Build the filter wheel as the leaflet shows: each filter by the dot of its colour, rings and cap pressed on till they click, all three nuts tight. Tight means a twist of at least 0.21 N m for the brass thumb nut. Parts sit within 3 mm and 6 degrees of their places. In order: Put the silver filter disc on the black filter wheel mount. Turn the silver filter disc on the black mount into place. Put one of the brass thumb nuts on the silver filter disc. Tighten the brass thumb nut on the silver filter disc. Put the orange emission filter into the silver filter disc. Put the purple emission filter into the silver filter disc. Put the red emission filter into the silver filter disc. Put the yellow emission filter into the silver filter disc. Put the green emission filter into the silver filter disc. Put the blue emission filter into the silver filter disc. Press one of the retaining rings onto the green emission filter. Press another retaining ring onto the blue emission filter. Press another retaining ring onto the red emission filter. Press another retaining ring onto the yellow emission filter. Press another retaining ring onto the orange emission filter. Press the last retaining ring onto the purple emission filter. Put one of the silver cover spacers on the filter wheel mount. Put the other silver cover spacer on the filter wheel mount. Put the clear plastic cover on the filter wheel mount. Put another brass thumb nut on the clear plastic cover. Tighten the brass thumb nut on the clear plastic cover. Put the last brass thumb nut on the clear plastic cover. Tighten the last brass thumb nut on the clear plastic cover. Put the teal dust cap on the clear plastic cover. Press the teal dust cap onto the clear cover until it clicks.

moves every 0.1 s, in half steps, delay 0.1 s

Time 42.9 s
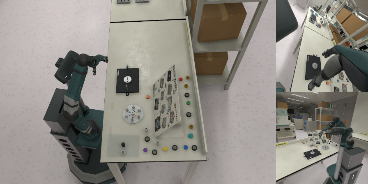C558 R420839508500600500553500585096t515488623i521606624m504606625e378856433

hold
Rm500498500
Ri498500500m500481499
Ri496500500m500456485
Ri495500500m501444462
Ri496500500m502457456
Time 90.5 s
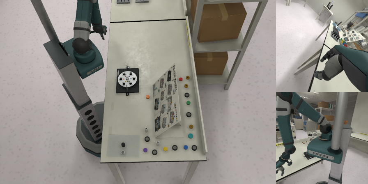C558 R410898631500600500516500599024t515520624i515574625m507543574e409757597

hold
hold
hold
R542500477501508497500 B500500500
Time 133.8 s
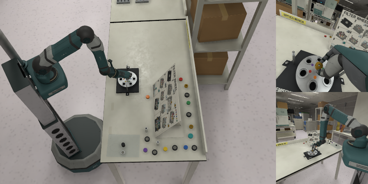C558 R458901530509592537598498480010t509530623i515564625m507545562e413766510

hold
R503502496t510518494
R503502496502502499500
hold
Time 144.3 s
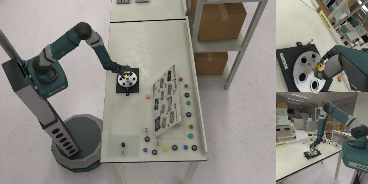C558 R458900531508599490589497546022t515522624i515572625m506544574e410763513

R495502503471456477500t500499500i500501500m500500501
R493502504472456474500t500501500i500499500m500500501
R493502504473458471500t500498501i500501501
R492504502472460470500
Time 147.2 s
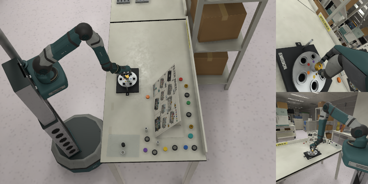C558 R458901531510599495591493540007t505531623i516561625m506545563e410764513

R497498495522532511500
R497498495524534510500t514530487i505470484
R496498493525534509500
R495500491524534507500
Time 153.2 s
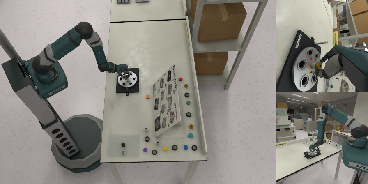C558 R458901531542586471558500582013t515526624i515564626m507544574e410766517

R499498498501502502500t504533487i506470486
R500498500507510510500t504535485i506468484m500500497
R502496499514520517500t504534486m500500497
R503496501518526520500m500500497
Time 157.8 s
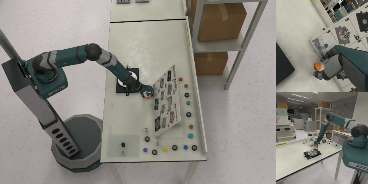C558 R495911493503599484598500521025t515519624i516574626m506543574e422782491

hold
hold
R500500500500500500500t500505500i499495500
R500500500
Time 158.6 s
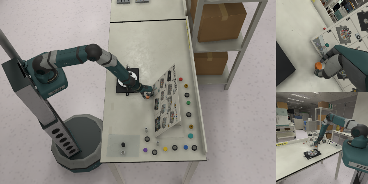C558 R495912493503599484598500521016t515525624i515569626m506543574e422783491

Rt500504500i501493500
Rt500501500i501496499
Rt500505499i501493498m500500499
Rt500509497i501490496m500500497
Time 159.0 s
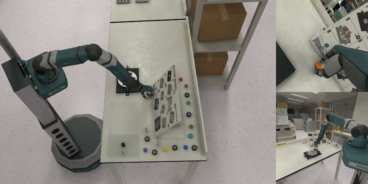C558 R495912493503599484598500521013t515526625i515565626m506543574e422783491

Rt501511497i501490497
Rt501512497i501490497m500500497
R500500500m500500497
Rm500500497
Rm500500497
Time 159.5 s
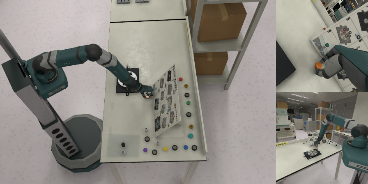C558 R495912493503599484598500521012t515527624i515564625m506544570e422783491

R498494501
R487464505m500500497
R472432511500498500500
R447428520500496500500
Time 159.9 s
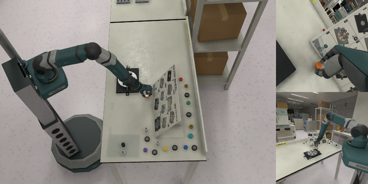C558 R494907494503599485598500522012t515527624i515564625m506544566e421780492

R426442527500494500500m500500497
R416452530500492500500
R414454531500492500500
R413454533501492502500m500501499
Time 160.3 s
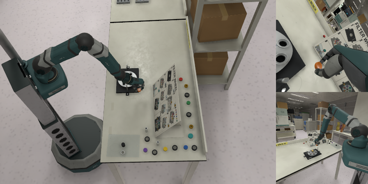C558 R479895500505599484597499526012t515527624i515564625m506544563e414764494

R414456535499490503500
R414460542499488503500
R416466550501486502500
R422480563501482502500
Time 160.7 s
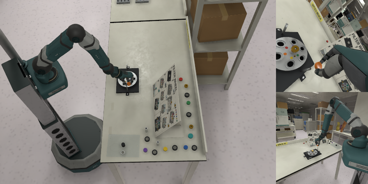C558 R461886508506599485594500533012t515527624i515564625m506545563e405751498

R433494573501480502500
R447516583501478502500
R462536585500478500500
R473564567500482500500
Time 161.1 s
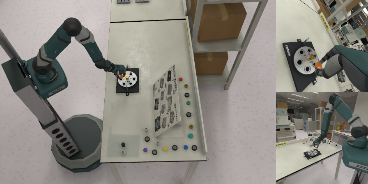C558 R448886523508599486588500547012t515527624i515564625m506545563e400748506

R484578545500488500500
R490556524
hold
hold
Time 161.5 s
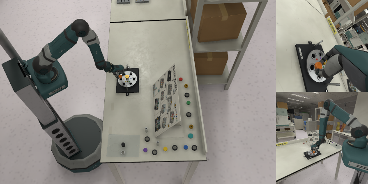C558 R446899531509599486585500553012t515527624i515564625m506545563e407759515

hold
hold
hold
R500500500
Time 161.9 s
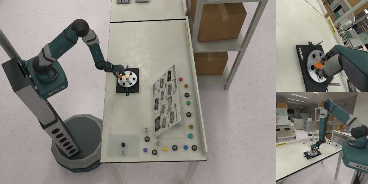C558 R445899531509599486585500553012t515527624i515564625m506545563e406759515

hold
hold
R500514500
R502528499
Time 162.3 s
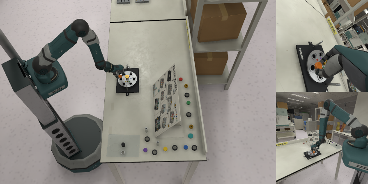C558 R445900531509599486585500553012t515527624i515564625m506545563e407760515

R502528499
R500518500
R498510501
R497506504
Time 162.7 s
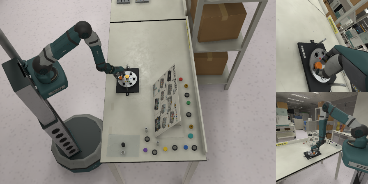C558 R445904531509599486585500553012t515527624i515564625m506545563e409764516

R498504501500500500500
R498502496
R500502496t502512497i501491498
R503502496500502500500
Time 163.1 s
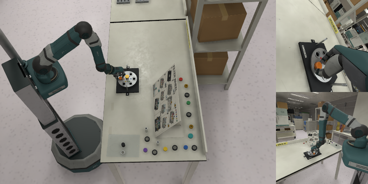C558 R445905531509599486585500553012t515527624i515564625m506545563e410764516

R504502500
R505500504500500500500
R500500504
R497500504500498500500
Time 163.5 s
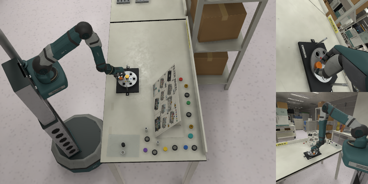C558 R446905531508599486585500553012t516528624i515565625m506545563e410765516

R498504501
R502504499500500500500
hold
R500502500
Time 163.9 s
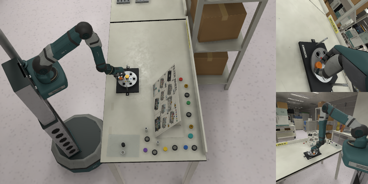C558 R445905531509599486585500553012t516528624i515565626m506545563e410765516

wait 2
Rt501505499i501494499
Rt500499500i500499500
Rt500498500i500502500
Rt500496500i500504500
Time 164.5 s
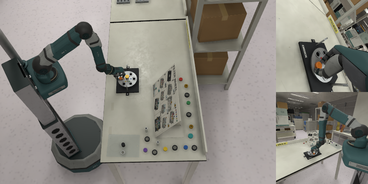C558 R445905531509599486585500553013t516527624i515565626m506545563e410765516

Rt500496500i500505500
hold
Rt500499500i500503500
hold
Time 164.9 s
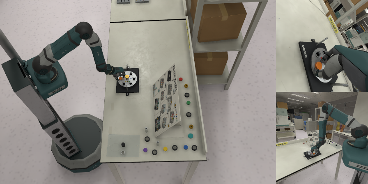C558 R445906531509599486585500553020t515523624i515570625m506545563e410765516

Ri500502500
Ri500502500
Ri500502500
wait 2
R504456491500502500500
R511414478500508500500i500503500m500499503
R523412451503516501500t500499500i500501500m500499506
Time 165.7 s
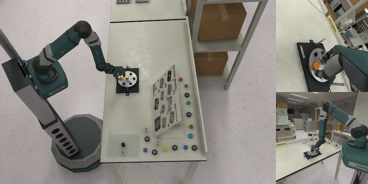C558 R446900530509599486585500552020t515523624i515572625m506545563e409762515

R535438422503524501500m500500507
R546462404504530503500t500498500m500500506
R550476395504532503500m500500506
R550482391503532501500m500499504
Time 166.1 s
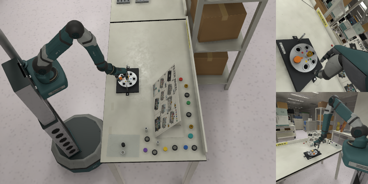C558 R454887511504599488595500533022t515522624i515573625m506544571e403750501

R549484389503532501500t500498500i500501500m500500502
R549488389503532501500m500500501
R546492388503530501500
R543498386502530499500m500500501
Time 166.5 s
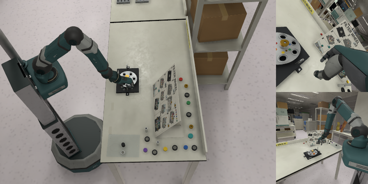C558 R464885489501599490599500510023t515520624i515574625m506543573e404750489

R542502384502530499500
R539506383502528499500
R537508384502528499500
R536512385504526498500
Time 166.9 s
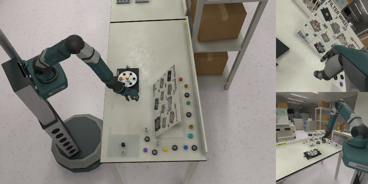C558 R472886466499600492599500490024t515520624i515574625m506543574e406754477

R533514384502526499500
R529518386502524499500
R529522386504524498500
R529524386504524498500
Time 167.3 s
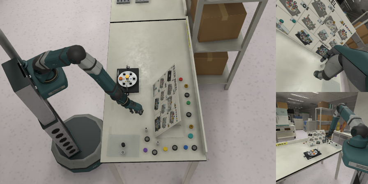C558 R477889446499600495596500474024t515520624i515574625m506543574e407759468

R527524385502522499500
R527524385502520499500
R528524387501520497500
R528524387503520496500
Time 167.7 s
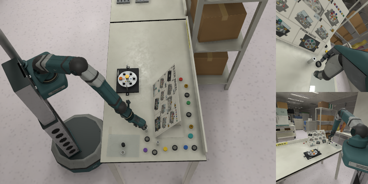C558 R483894422498600497591501459024t515520624i515574625m506543574e409769457

R526524388503520496500
R526524388504518498500
R526522397502516499500
R517514434501510497500
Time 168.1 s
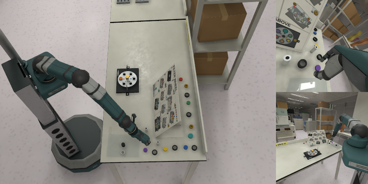C558 R489899399499600500584501446024t515520624i515574625m506543574e409783447

hold
R501498497
hold
hold
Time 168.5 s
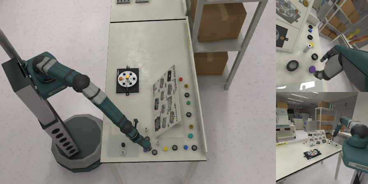C558 R490900394500600500583500444024t515520624i515574625m506543574e409789444

hold
hold
R498500501
hold
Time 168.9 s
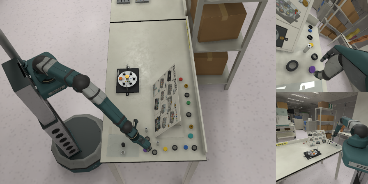C558 R490900393500600500583500444024t515520624i515574625m506543574e409789444

hold
R501526502
R501552502
R501554502
R500538500
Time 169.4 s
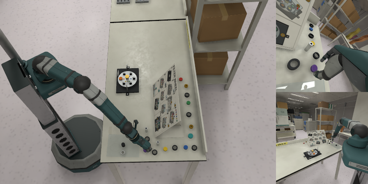C558 R490905394500600500583500444024t515520624i515574625m506543574e410794443

R498524501
R498518501
R500510500
hold
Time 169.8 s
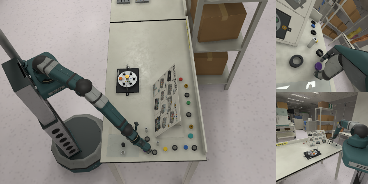C558 R490912394500600500583500444024t515520624i515574625m506543574e410799443

hold
Rt500504500i500495500
hold
Rt500504500i500495500
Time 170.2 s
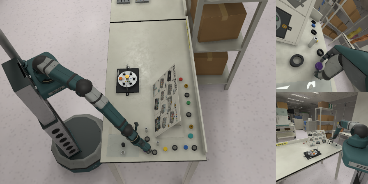C558 R490912394500600500583500444020t515522624i515571625m506543574e410799443

Rt500504500i500495500
Ri500495500
Rt500503500i500495500
Rt499503500i500495500
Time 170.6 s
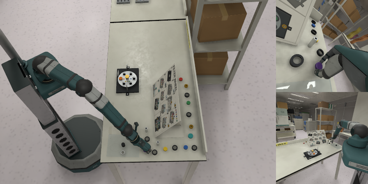C558 R490912394500600500583500444014t515525624i515566626m506543574e410799443

Rt499500500i500499500
Rt500504499i501495498m500500499
Rt501508498i501492497m500500497
Rt501510498i501490497
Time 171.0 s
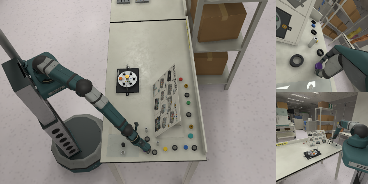C558 R490912394500600500583500444013t515526624i515564625m506543574e410799443

Rt501510498m500500497
Rm500500497
Rm500500497
Rm500500497
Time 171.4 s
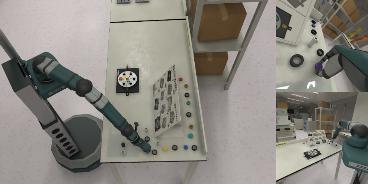C558 R490912394500600500583500444012t515527624i515564625m507543570e410799443

R502494504
R501464518500498500500m500500497
R500436538500494500500
R500436568500490500500
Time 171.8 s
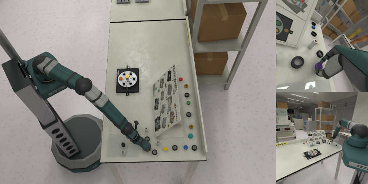C558 R490905397500600500584500445012t515527624i515564625m507543566e410792445

R500452593500486500500m500500497
R500464605501484502500
R501466606501484502500
R502466608501484502500m500501499
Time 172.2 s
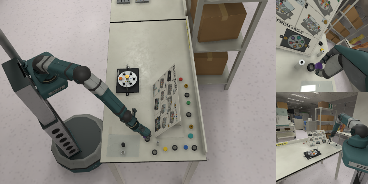C558 R490897415500600500588500453012t515527624i515564625m507544563e411780451

R502466608501484502500
R502468608500482500500
R500470609500482500500
R496470609501482502500
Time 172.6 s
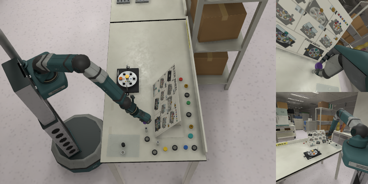C558 R491890439501600499594499466012t515527624i515564625m507544563e411767465

R492472611501482502500
R489476610501482502500
R487480610500482500500
R483482612500482500500
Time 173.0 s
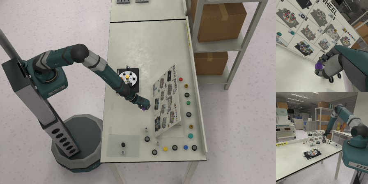C558 R489885459500600499597500477012t515527624i515564625m507544563e410761473

R479486612501482502500
R476488611501480502500
R473490610500480500500
R469494610500480500500
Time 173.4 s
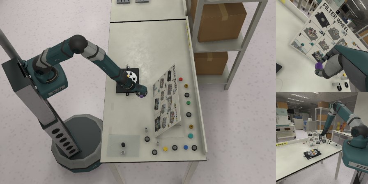C558 R485882481500600499600500492012t515527624i515564625m507544563e408756483

R467496607501480502500
R462500607501480502500
R462500607500478500500
R461502608500478500500
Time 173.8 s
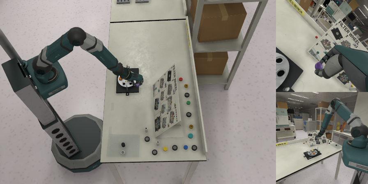C558 R478881503500600500600500507012t515527624i515564625m507544563e406752493

R461502608500478500500
R461504608500478500500
R461506608500478500500
R462522602501478502500
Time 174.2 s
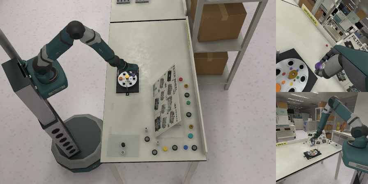C558 R469882527500600499597500525012t515527624i515564625m507544563e403751507

R465544592500480500500t502510498m500501500
R476572565502486499500
R486586537
R492562515501498502500
